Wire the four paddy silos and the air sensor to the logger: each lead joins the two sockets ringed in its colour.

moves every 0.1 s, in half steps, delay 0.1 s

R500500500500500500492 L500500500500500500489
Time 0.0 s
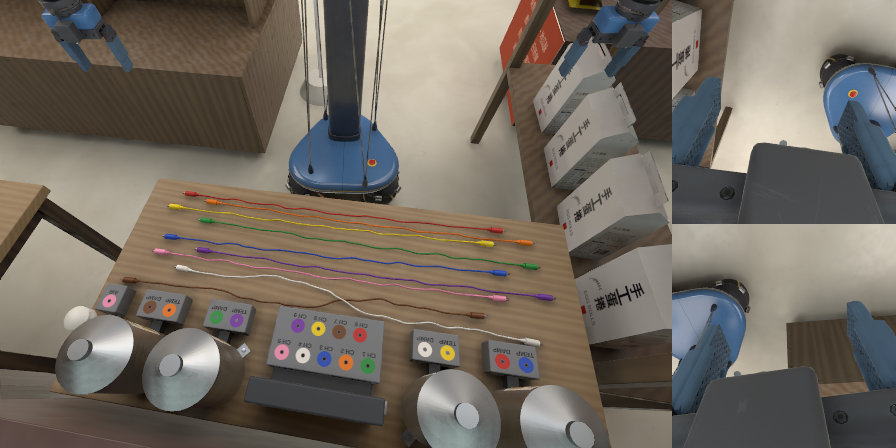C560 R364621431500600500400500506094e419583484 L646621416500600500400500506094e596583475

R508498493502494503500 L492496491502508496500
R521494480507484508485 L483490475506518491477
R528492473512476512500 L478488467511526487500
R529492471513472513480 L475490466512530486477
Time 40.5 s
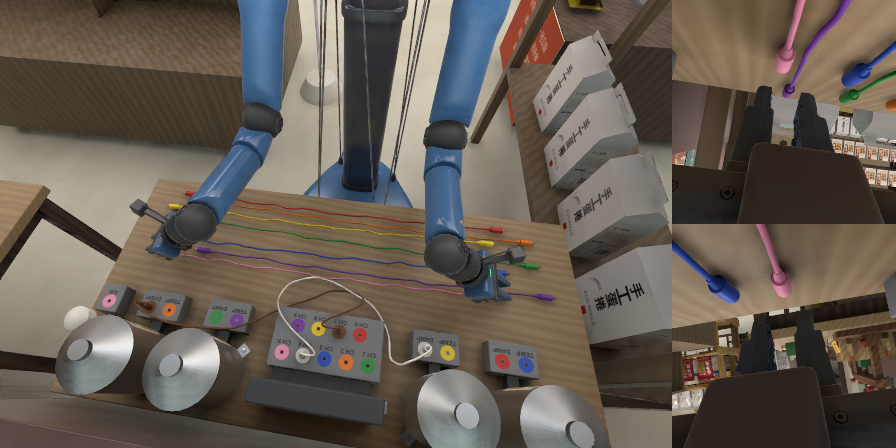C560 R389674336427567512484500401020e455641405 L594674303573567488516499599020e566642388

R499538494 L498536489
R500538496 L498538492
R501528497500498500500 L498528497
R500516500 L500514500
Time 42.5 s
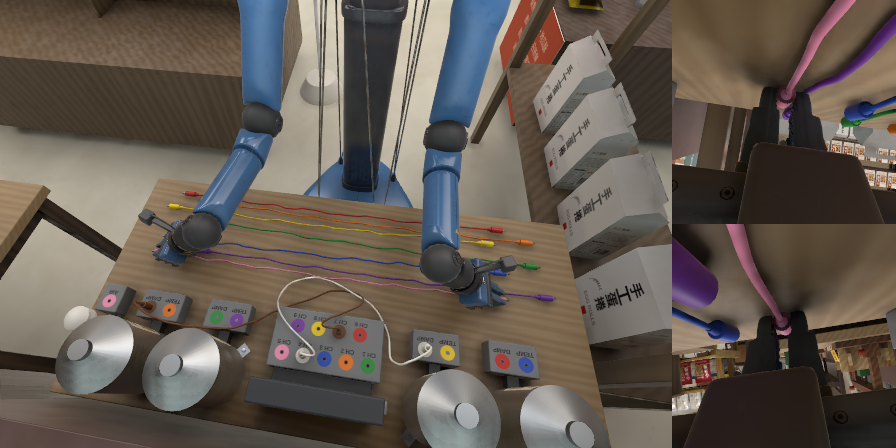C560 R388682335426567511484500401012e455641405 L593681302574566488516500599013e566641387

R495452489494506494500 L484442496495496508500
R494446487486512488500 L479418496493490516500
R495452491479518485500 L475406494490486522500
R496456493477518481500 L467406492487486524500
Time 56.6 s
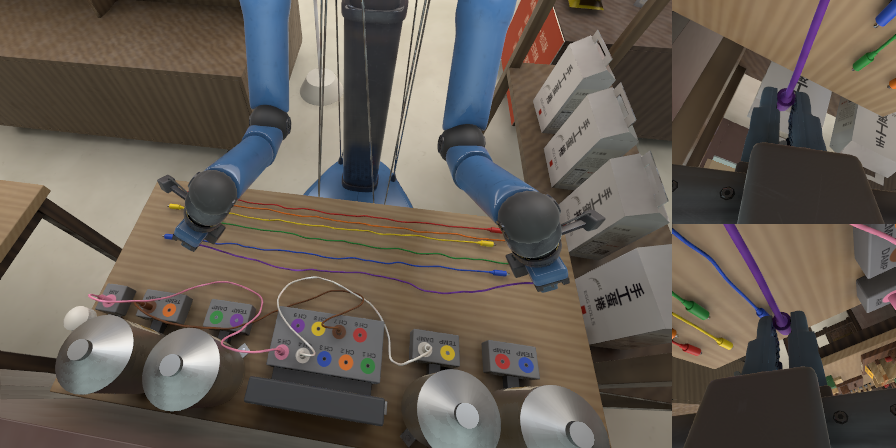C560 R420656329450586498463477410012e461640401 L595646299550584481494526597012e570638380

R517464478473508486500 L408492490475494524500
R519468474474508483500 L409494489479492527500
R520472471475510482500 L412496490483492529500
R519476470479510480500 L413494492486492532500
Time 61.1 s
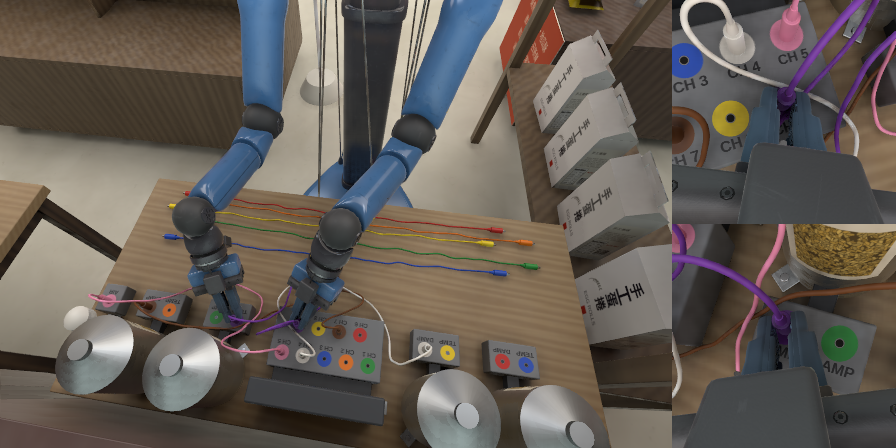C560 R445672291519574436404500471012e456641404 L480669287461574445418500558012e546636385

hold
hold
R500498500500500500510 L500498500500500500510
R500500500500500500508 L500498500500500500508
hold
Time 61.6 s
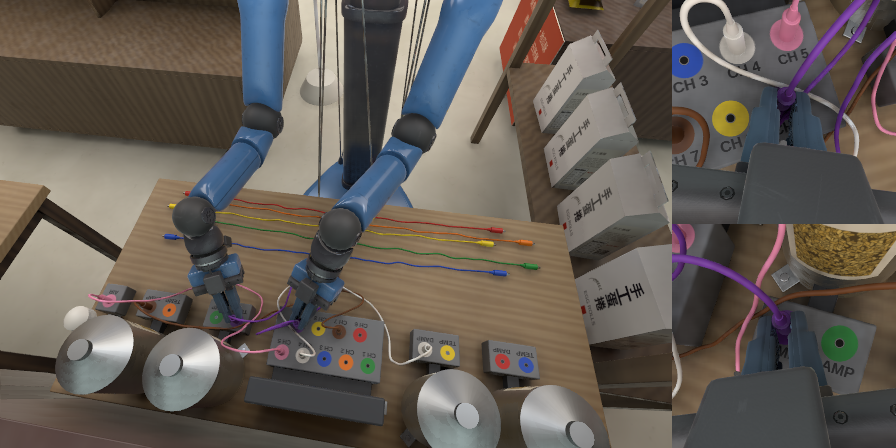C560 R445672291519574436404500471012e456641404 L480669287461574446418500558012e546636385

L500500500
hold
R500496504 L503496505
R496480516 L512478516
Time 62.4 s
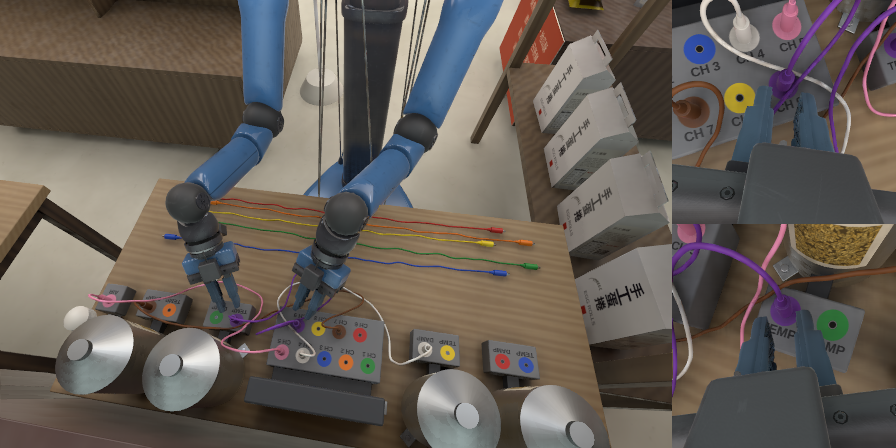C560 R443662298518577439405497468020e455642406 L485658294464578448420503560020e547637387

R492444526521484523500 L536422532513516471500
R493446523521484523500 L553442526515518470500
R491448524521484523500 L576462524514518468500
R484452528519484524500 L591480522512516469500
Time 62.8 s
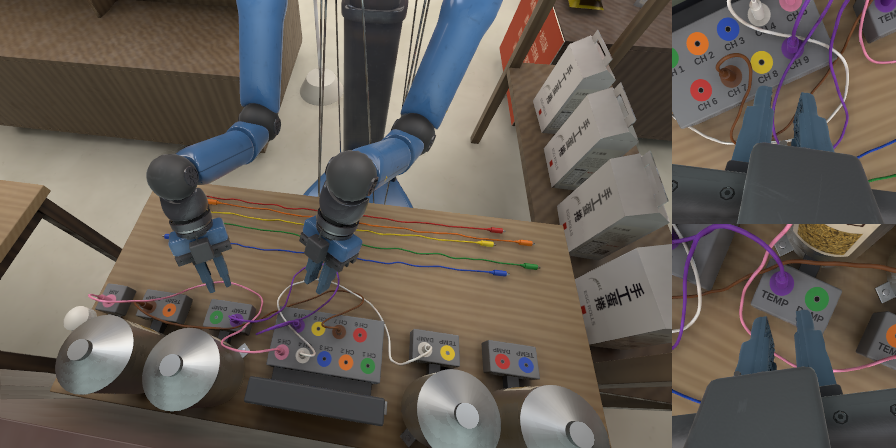C560 R441651303512586451410488458020e455639400 L492644300474587458429512569020e545634383

R477460535517484525500 L594494520508516471500
R467474539512484528500 L597504518497518472500
R459486541506484529500 L600508519488518472500
R458494542504486530500 L596508519487516471500
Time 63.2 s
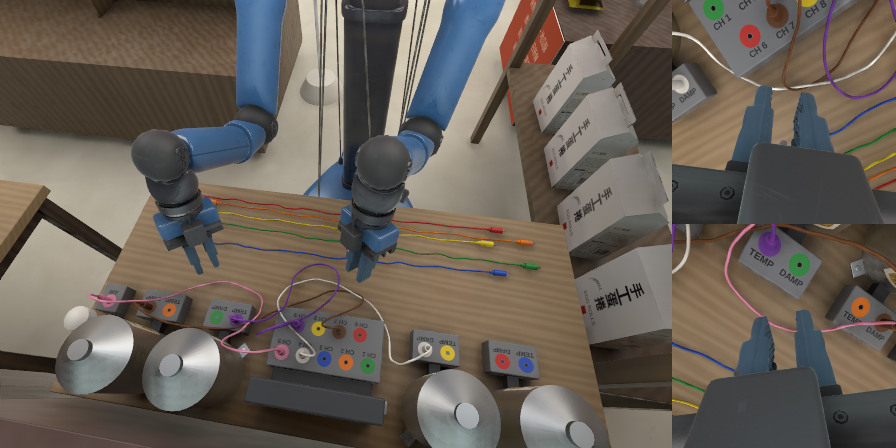C560 R436643311499593462419477445020e454635395 L513642305489592463442524578020e550635382

R460498538504486530500 L590508518489516470500
R461504535509486530500 L585510516492514467500
R460508531511488530500 L580510512495512465500
R462510530513490529500 L574508511497512464500
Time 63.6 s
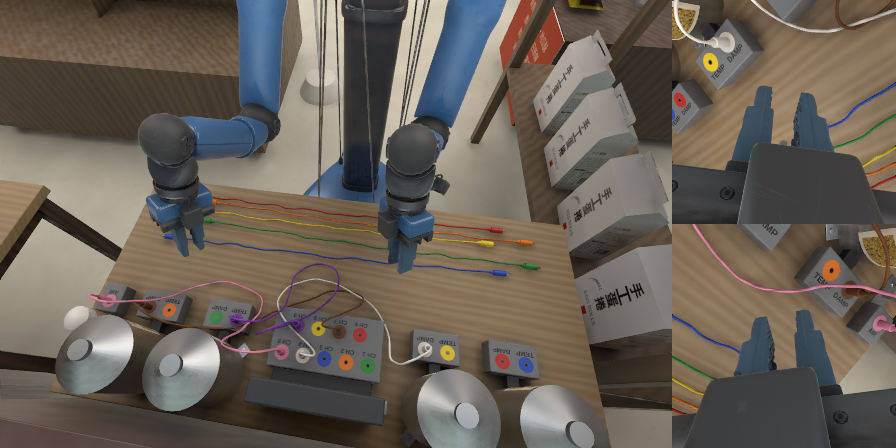C560 R427643319482592465433463436020e455638400 L533643309504590456459542581020e557641390

R464510529517490527500 L573508512502510464500
R464508529520488525500 L571508513504510465500
R462510530522488524500 L568508512507510465500
R462510530522490524500 L568508512510508466500
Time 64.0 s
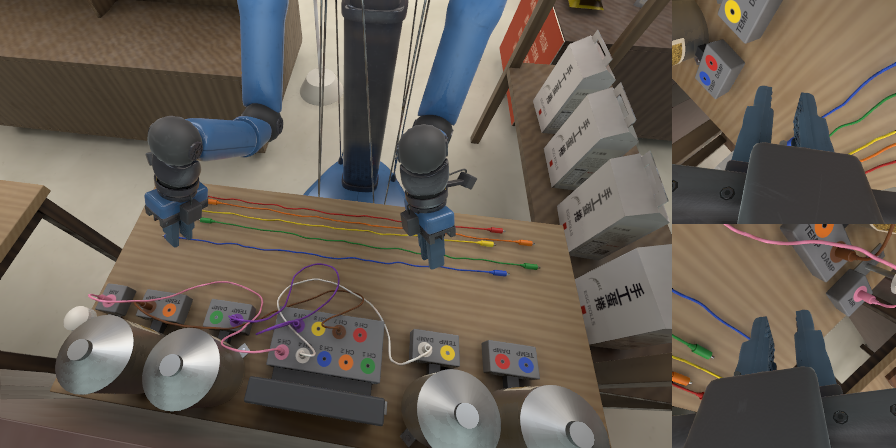C560 R419645326466590474448459425020e456640402 L549645311524586455479550584020e560644395

R462510530522490522500 L570508511513508467500
R462512530526490519500 L570508511515506467500
R460516531528492516500 L570508511516506469500
R460520531529492513500 L572510510519506470500
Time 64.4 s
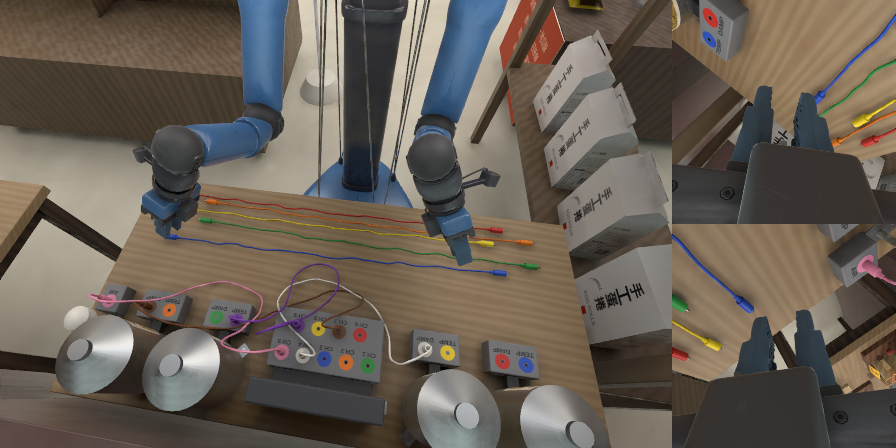C560 R410647333453587487461466415020e456641404 L565647314543581461497545589020e563646398

R460524531531492512500 L573514512523504472500
R462530530529490513500 L572520510525502476500
R463538527528488516500 L569530510529500478500
R469546526524488520500 L563542508531498481500
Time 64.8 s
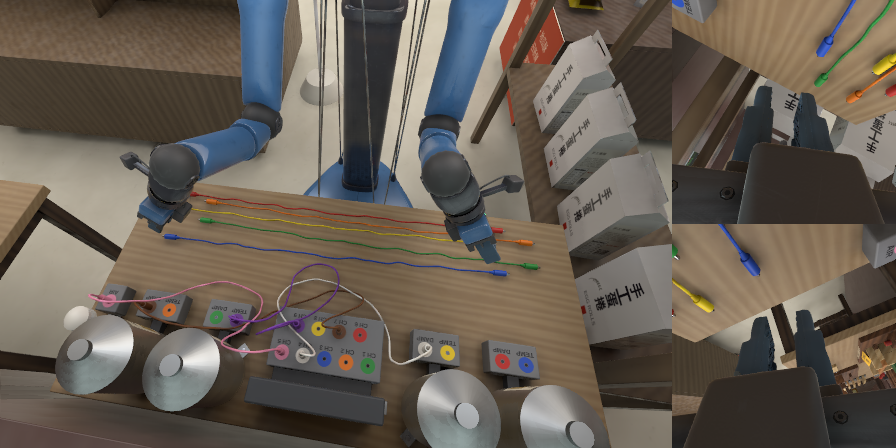C560 R401653340445583503469483406020e455641405 L581651316558576472508528596020e566646398

R476552522521486523500 L558554507530498484500
R479558520518484522500 L549568508524502481500
R482560516517484520500 L537578508516508481500
R483554515511490514500 L527566507510508485500
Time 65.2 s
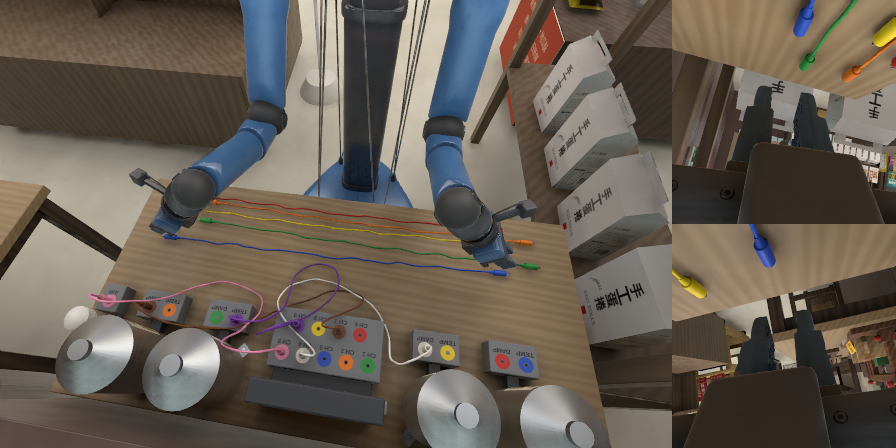C560 R395666345430571510483497402020e458646414 L595665318570570490511504599020e569647400

R487542513504496507500 L518546506
R492522507 L508524502
L503508501500500500500
L500500500
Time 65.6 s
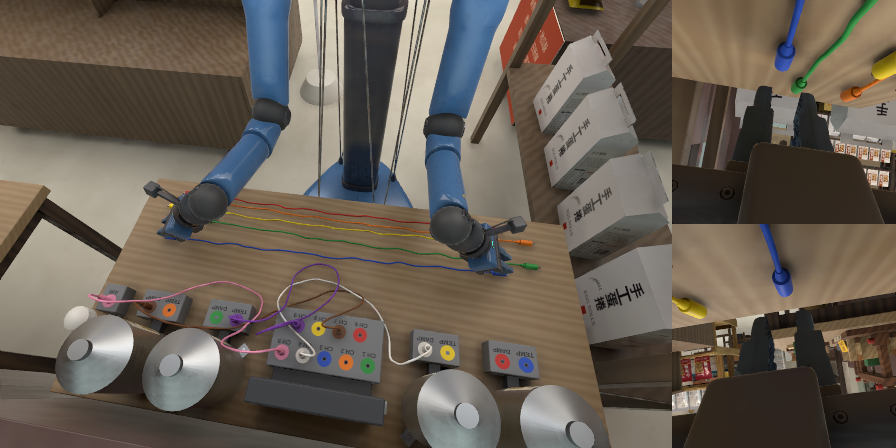C560 R392674347426567510486500401020e459647417 L599674319573567490514500599020e570648402

hold
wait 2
R500500500
L498498501
hold
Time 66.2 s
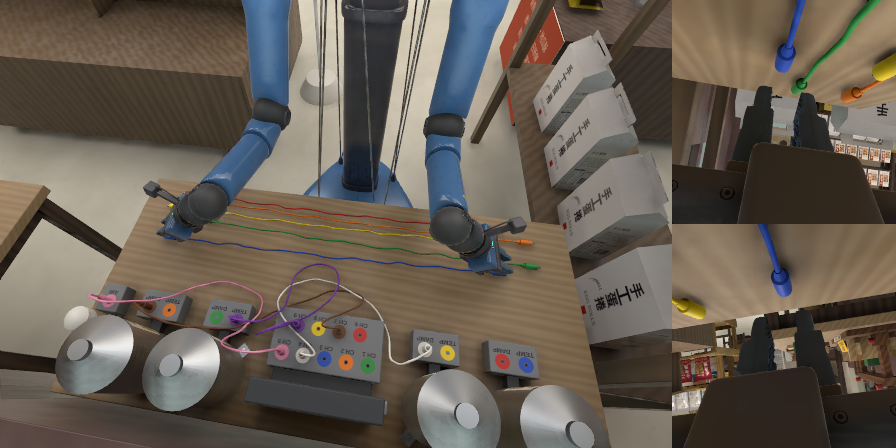C560 R392674347426567510486500401020e459647417 L599674319573567490514500599020e569648402

hold
hold
R501520497 L500522496
R501540495 L499542491
R501540495 L500540493
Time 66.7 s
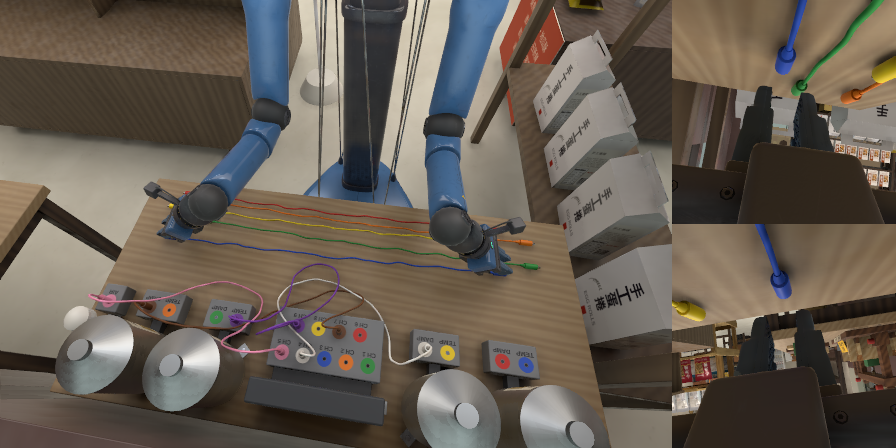C560 R392675347426567510486500401020e459647416 L598675318573567490514500599020e569648402

R501528497 L501528497
R500514500 L500514500
L499504503
hold
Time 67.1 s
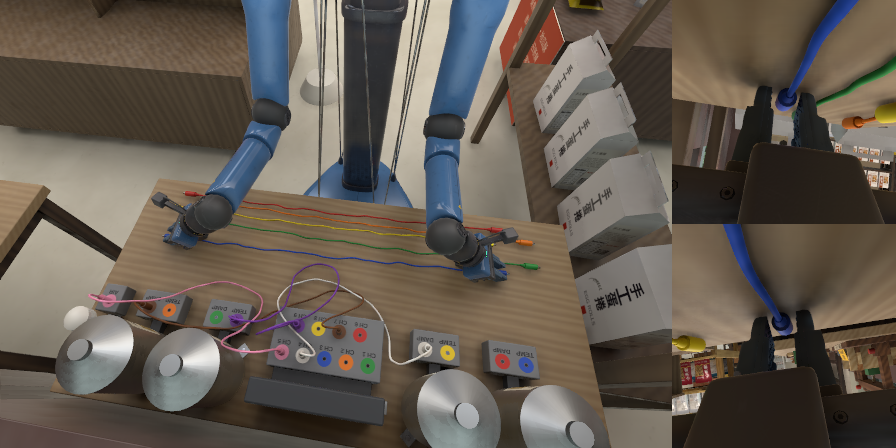C560 R392682346426567510486500401020e459646416 L598682317574567490514500599020e569648402

R500500500500500500480 L500502500500500500480
L500502500
hold
hold
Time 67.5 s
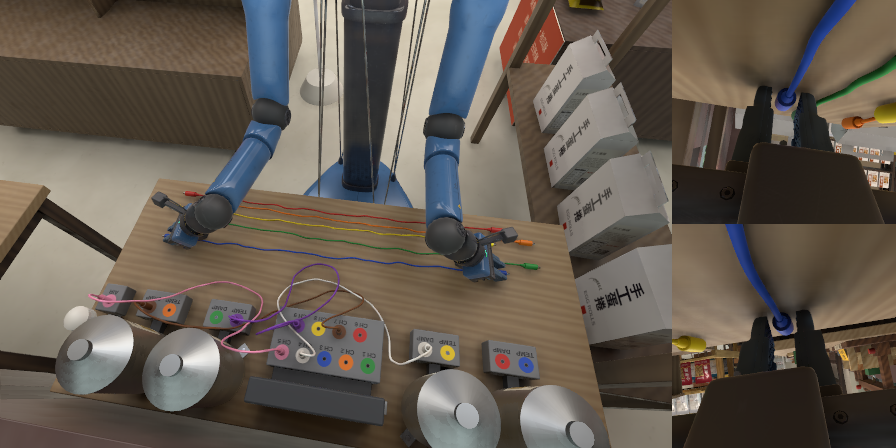C560 R392682346426567510486500401020e459646416 L598682318574567490514500599014e569648402

L500502500
hold
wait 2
R507472496499502498500 L500478493498498504500
R513442490496504493500 L499452487495494508500
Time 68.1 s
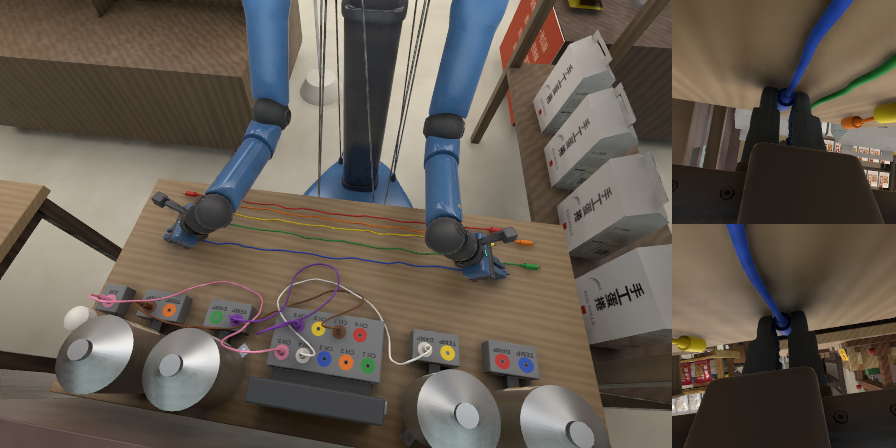C560 R392682346426567510486500401012e459647416 L598682318574567490514500599012e569648402

R517420485490508487500 L500442484490490515500
R521410485485514483500 L500444484488486523500
R528406481480516479500 L501448486488482526500
R534410475479516477500 L501448486485482525500
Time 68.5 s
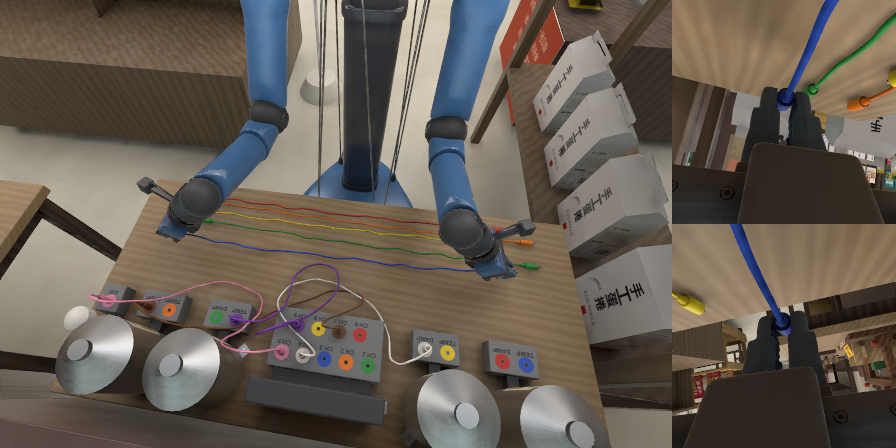C560 R396666343433574509480494402012e458645411 L598671314566574490506508600012e570646397

R547424465475512482500 L500450484484484524500
R558440458469508488500 L499452482482484525500
R565458453468508489500 L498454480480486524500
R568472450469508488500 L499456479476488522500
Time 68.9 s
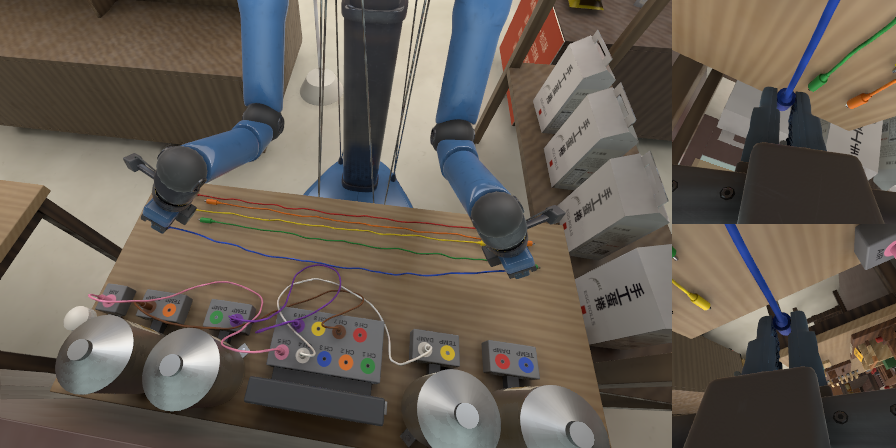C560 R406649336444583499470478407012e457641403 L598660311552585488491520598012e572643390

R569486451472508484500 L499460475475488520500
R569492451471508480500 L499464471477488521500
R568494450474510476500 L496468467480488524500
R566494451477512474500 L497472464483486526500
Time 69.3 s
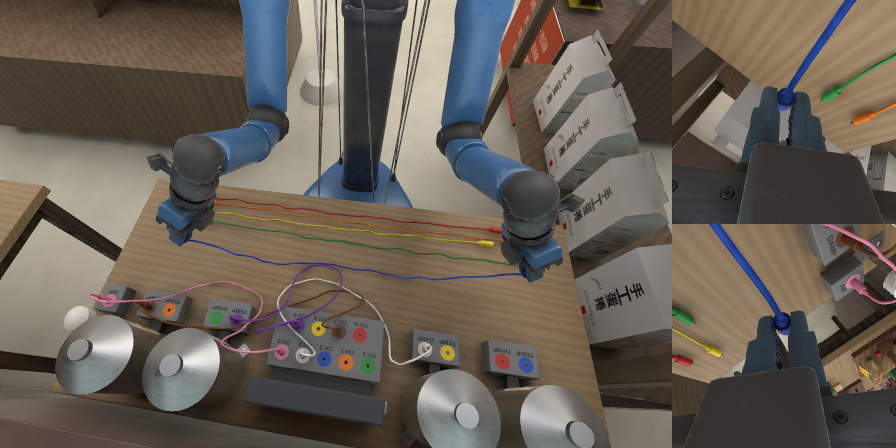C560 R423645323455587481458461418012e461638398 L597650304537589475475535590012e575641385

R566494451481512472500 L498474462486486527500
R565492449484512470500 L498478462489486528500
R566492451489512470500 L497482460492484529500
R568494450492514467500 L497486457494484529500
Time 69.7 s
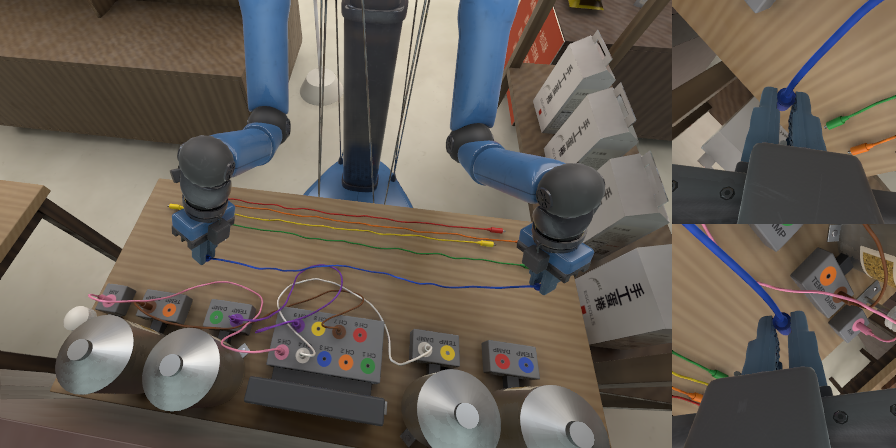C560 R436643313470592473444460427012e462636394 L597645297523593470460537584012e578637379

R570494446496516467500 L498488454497484530500
R574494444499516468500 L496490455498484532500
R577494442494516471500 L496492455495484531500
R579492441486516473500 L497494453492484529500
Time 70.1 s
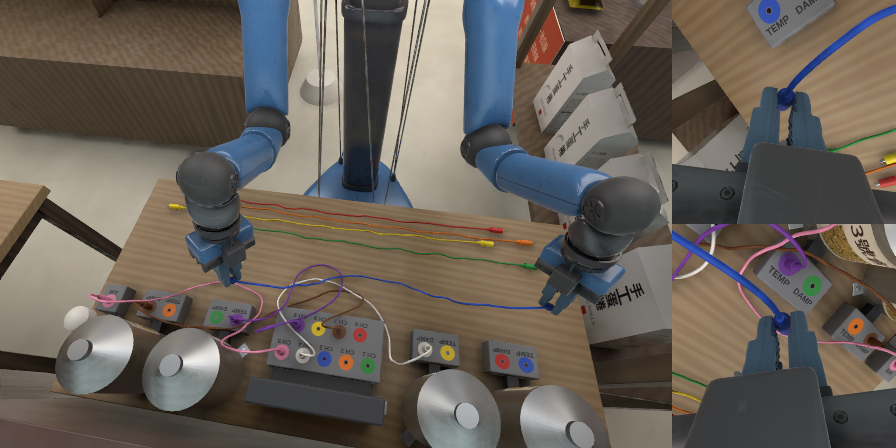C560 R452642301490596473428474436012e463628385 L596643287505595470442528577012e583631371

R580492442482516474500 L497496453488484526500
R578494443480516475500 L498500454485482525500
R578494443478516476500 L497506457485482525500
R578496443477516477500 L497514460485484525500
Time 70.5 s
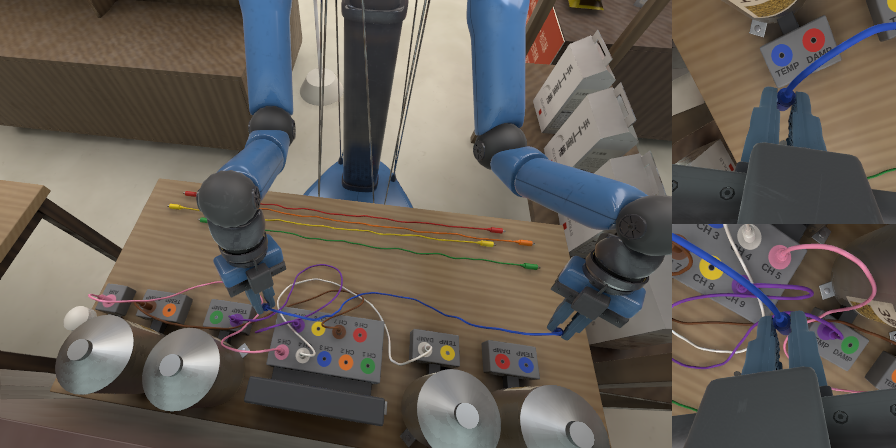C560 R472641286506592460415484450012e469624380 L595642275488591460426519565012e588627367

R578504443477518477500 L497526464485484525500
R575516445478518476500 L500534472486482527500
R562542455479516477500 L501540483486482527500
R544566469480514479500 L502548492485484525500
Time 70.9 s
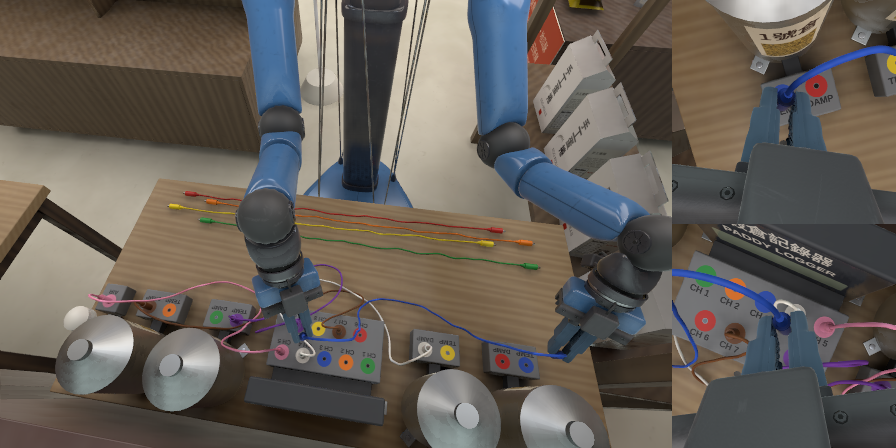C560 R489643274515582445407494464012e474625381 L595649267476583449415508552012e590629371

R523580484483510484500 L500560500488488519500
R504580495489506490500 L501568502491490512500
R497562502 L499558503495494508500
R497538502498502501500 L498538501
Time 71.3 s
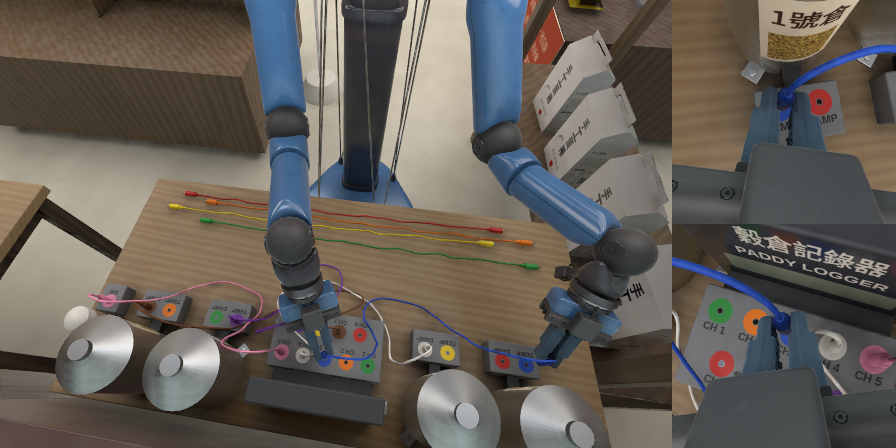C560 R494658271520575437404500471012e474629386 L595661267471575441411501545012e590634376

R498516501 L500518500
R498506501
R498500501
hold
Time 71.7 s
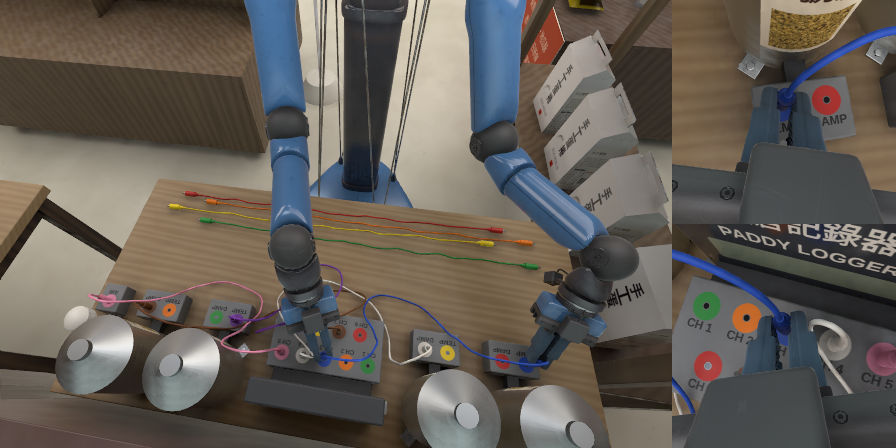C560 R493663271519575436404500471012e474630387 L595666267470574440410500544012e590635378

hold
L500500500
R500506500 L500506500
R500518500499500498500 L500516500
R498524501 L500522500
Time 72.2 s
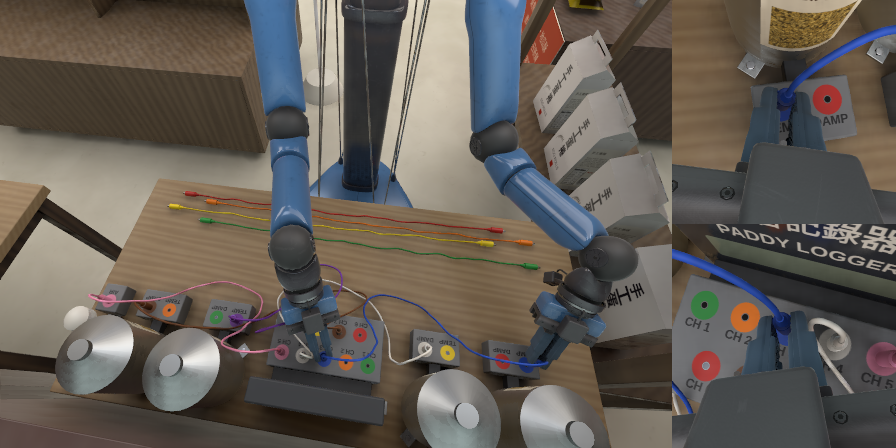C560 R493665271519574436404500471012e474631387 L595668267471574440410500544012e589635378

R498524501 L498524501500502500500
R500528500 L500528500
R500542500 L500540500
R500546500 L500544500
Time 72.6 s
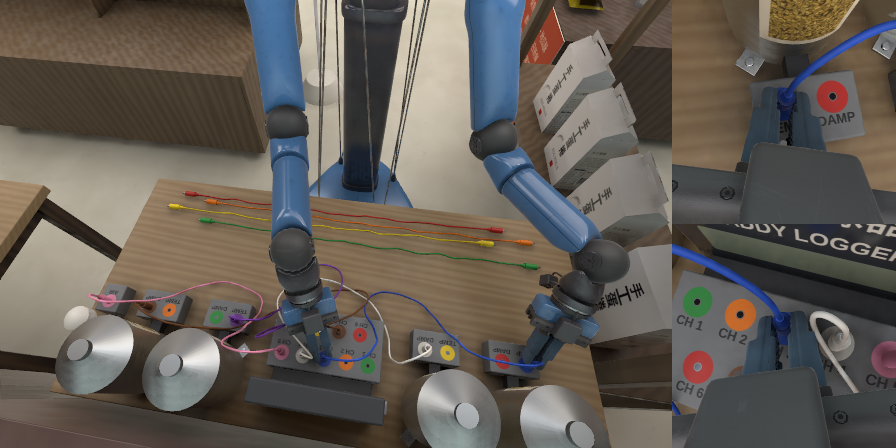C560 R493669271520572434404500471012e473631388 L595671267470573439411501545012e590635378

R500538500 L501538502
R500526500 L500526500
R500506500 L500506500
R500496500 L500496500
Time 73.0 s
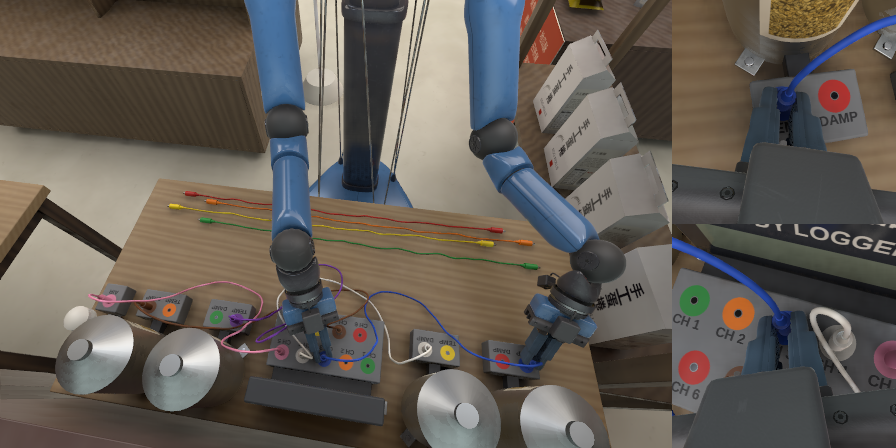C560 R493669271520572434404500471012e473631388 L595671267469573438411500545012e590635378

hold
R500498500 L500498500
hold
hold
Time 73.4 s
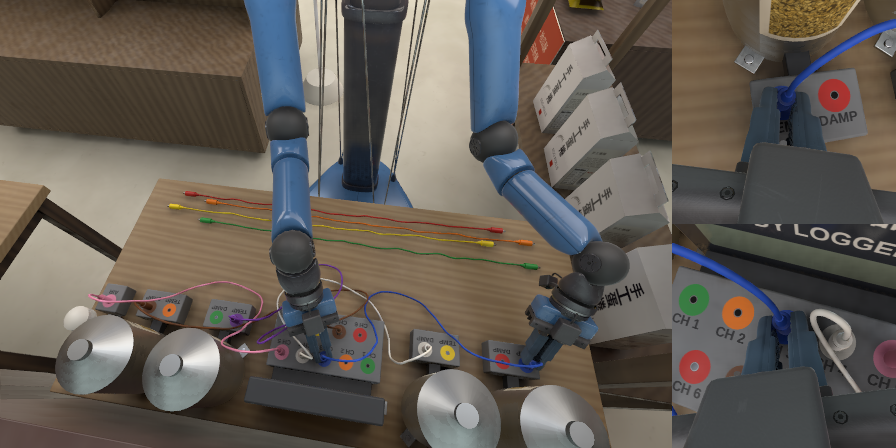C560 R493669271519574436404500471012e474631388 L595671267470575440411500545012e590635378

R500498500500500500510 L500498500500500500510
R500498500500500500508 L500500500500500500508
R500500500
hold
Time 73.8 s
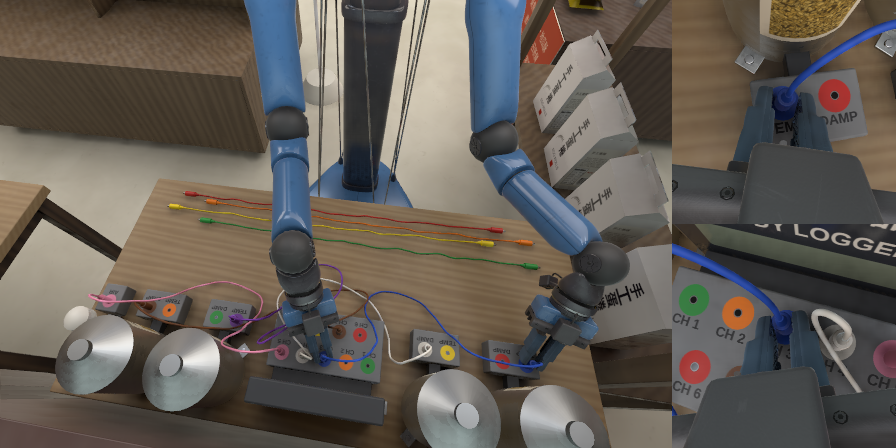C560 R493669271519574436404500471022e474631388 L595671267470575441411500545020e590635378

hold
R499496503 L502496503
R494478518 L508480516
R488458535501498502500 L513464529501502497500
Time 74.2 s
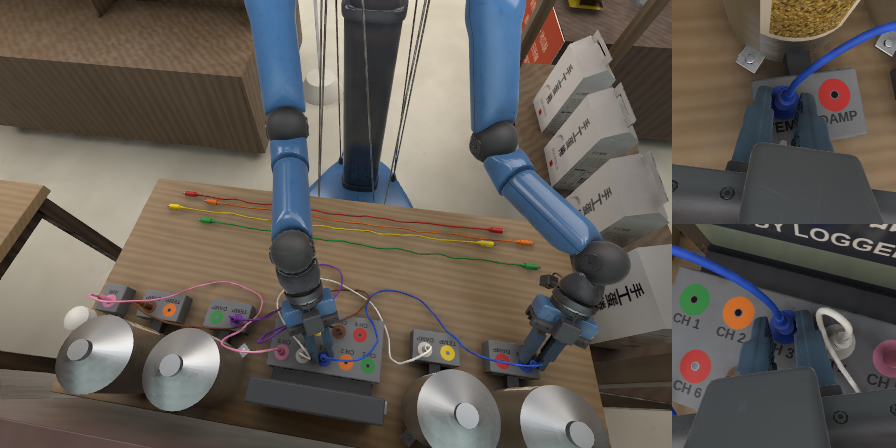C560 R492667272519574436404500471020e473632389 L596670268470575441411500545020e590635379

R487436545507494508500 L515452536504506491500
R487422548514490515500 L516444535509512483500
R486418546518486522500 L512448528512516477500
R484424543522484524500 L509456518512518474500
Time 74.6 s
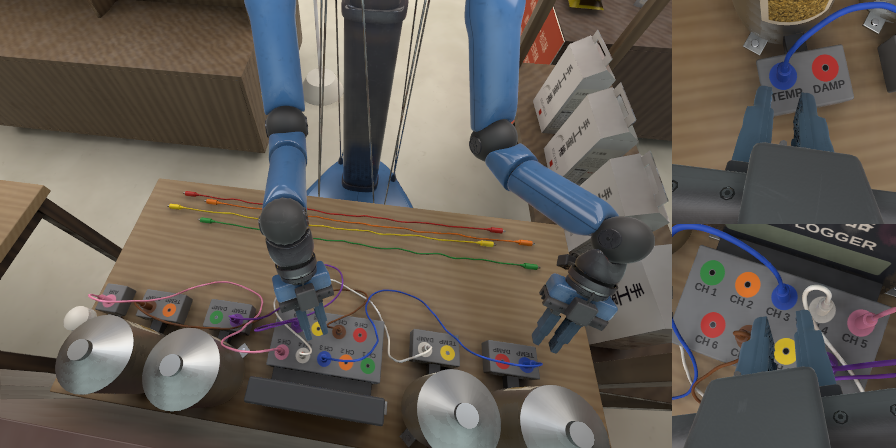C560 R490653281517580442406495466020e473633391 L599660275474580445414506551020e590636380

R470440546523482523500 L507460515515518475500
R454460556523482523500 L505458516515518475500
R444478562522484524500 L505458520514518473500
R438490563520484525500 L507460524514516473500
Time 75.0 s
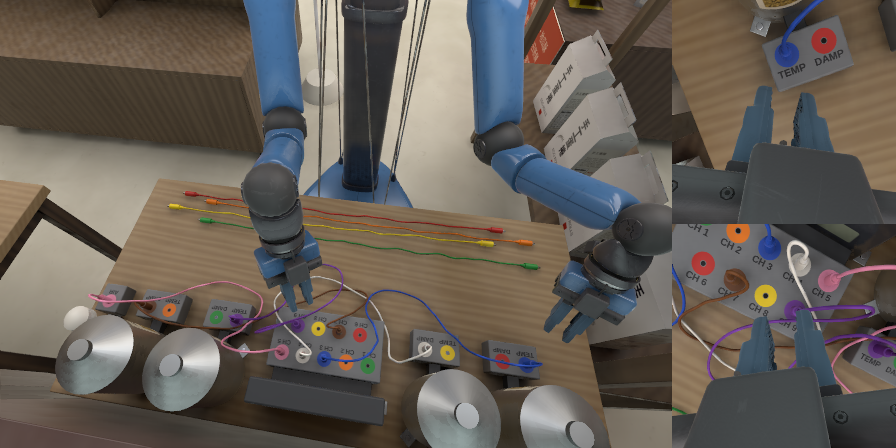C560 R480641294506591459414484451020e472630386 L601649279486590459426518565020e590631373

R434502565514482527500 L509468527512516474500
R433508566506482529500 L511474530512518474500
R434508565500484531500 L516482537512518474500
R437508562498484532500 L518488541508516471500
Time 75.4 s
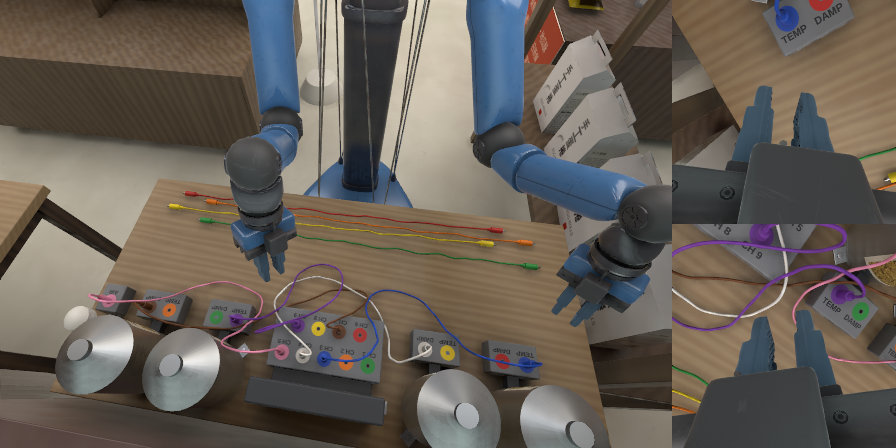C560 R466642309491593464426470440020e469636394 L603643286500595468440525576020e588630371

R442510559500484535500 L516496542503516470500
R445510556503486536500 L513500541501516471500
R449508552506488534500 L515504540503516470500
R450508549511488533500 L516508537506516471500
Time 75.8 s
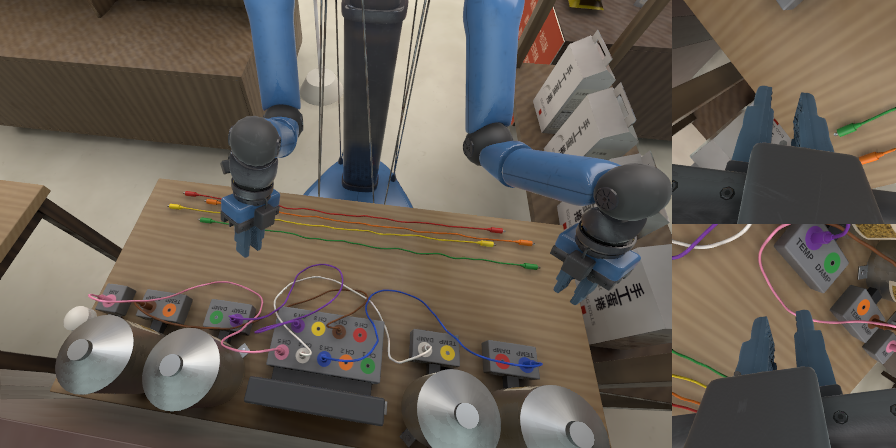C560 R454644321472589463443454432020e469642405 L607643295517593469457536583020e584635377

R449510547514490531500 L515512536508514471500
R449510547516490530500 L516512537513514471500
R450508549519490531500 L516514537516514472500
R450508549520492530500 L516516537518514475500
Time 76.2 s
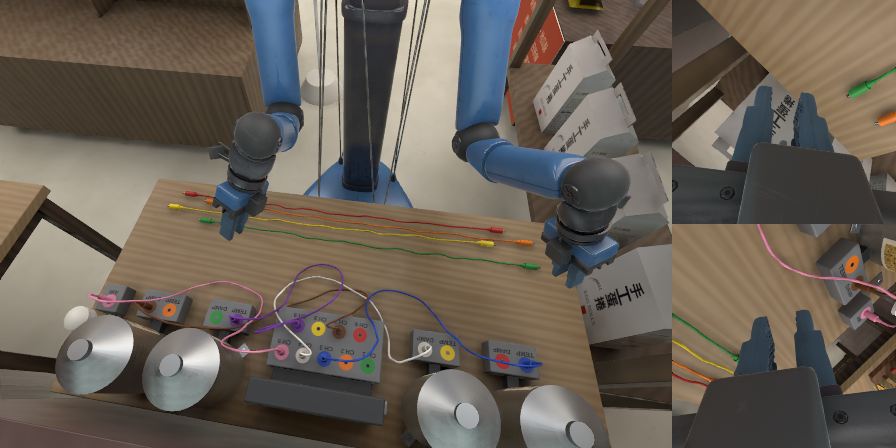C560 R443646332455584470461452422020e468645412 L610646303534590474474536590020e581639383

R450508549523492526500 L516520537519514477500
R449508547524492525500 L515522536522514478500
R449512547528494523500 L514526534523512479500
R447516548530496519500 L514530534523512479500
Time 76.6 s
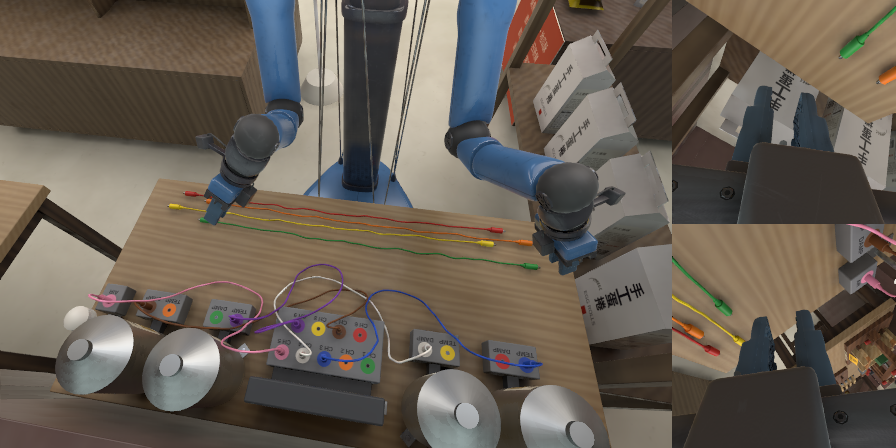C560 R433648341442579481473459413020e468647417 L613650310546587483488526596020e579642387

R449524547531496516500 L514534531520514476500
R451532546533498513500 L512538528518516475500
R455542541534500510500 L509542523513518476500
R461554535533502508500 L507544519512518474500
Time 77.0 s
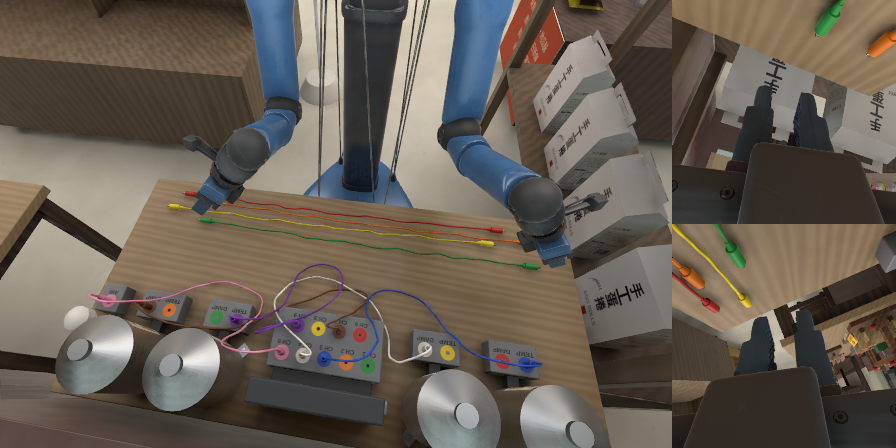C560 R420656352433574501479483404020e466649422 L616660317561578489505511599020e576646397

R468568529530498510500 L507550519512516474500
R474574523525494511500 L507552519512516477500
R482564520515496510500 L506548517509512483500
R488546514506498506500 L507540515504506491500
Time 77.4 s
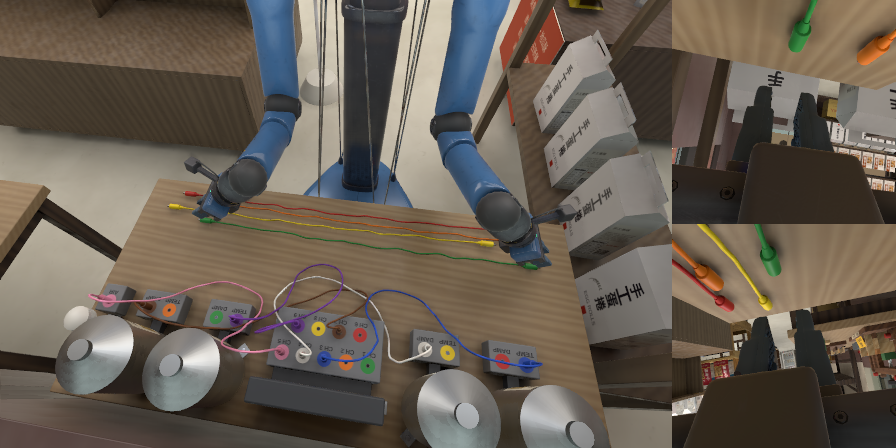C560 R415669357428569513482499402020e466650426 L618669321572569487516501599020e575649405

R492524507 L503524510
hold
hold
hold
hold
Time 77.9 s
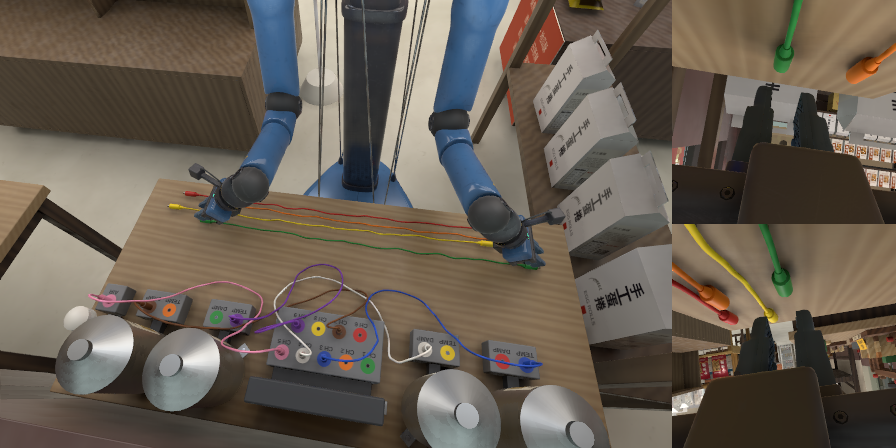C560 R413674359427567513482500402020e466650429 L618674323573567487518500598020e574650409

R501520497 L499520494
R500540493 L498540489500498500500
R501538495 L498540492
R501526497 L498528497
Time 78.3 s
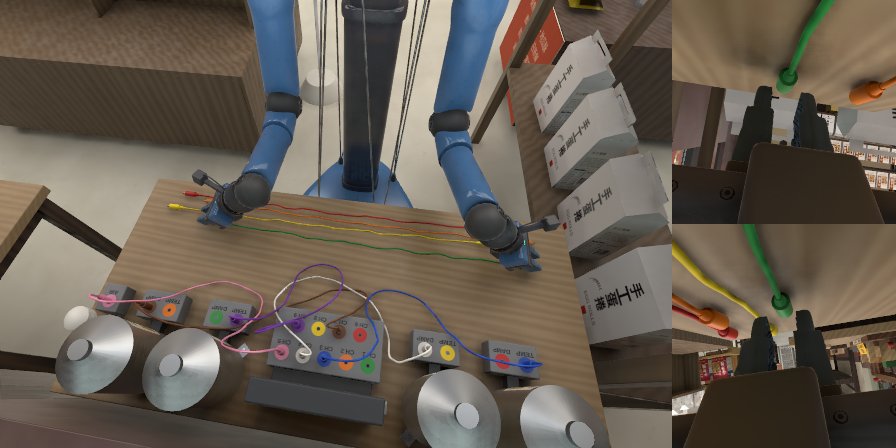C560 R413679358427567513482500402020e466650429 L618679321573567488517500599020e574649408

R500514500 L500514500
hold
hold
R500500500500500500480 L501500502500500500480
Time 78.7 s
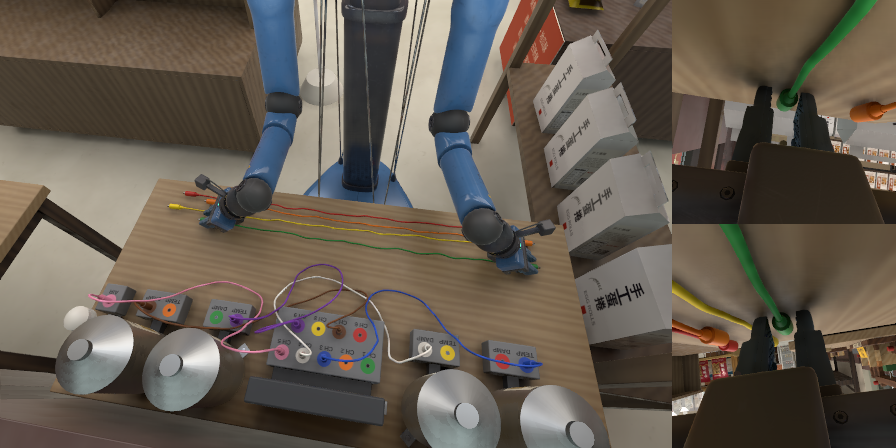C560 R413682358427567513482500402020e466650429 L618682321573567487517500599020e574649408

hold
hold
hold
hold
hold
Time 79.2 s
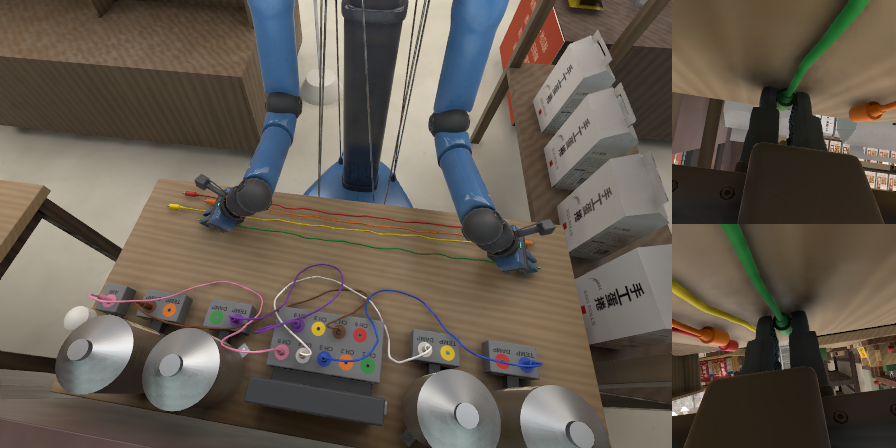C560 R413682358427567513482500402013e466650429 L618682321573567487517500599013e574649408

hold
hold
R503474493498502497500 L492472495498498504500
R506448487494504494500 L486442492498496508500
R506436482487510487500 L481422488493490516500
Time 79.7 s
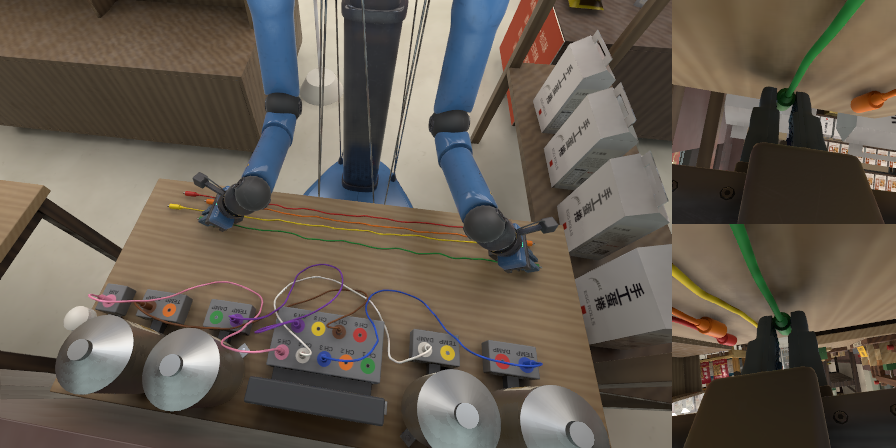C560 R414676356429569513481498402012e465650427 L616676320571569488516501599013e574649406

R504434484481514481500 L477412486490486522500
R506434482476512480500 L471408483488484526500
R506436482474510483500 L464412480486484527500
R506442480471508487500 L453424477480490524500
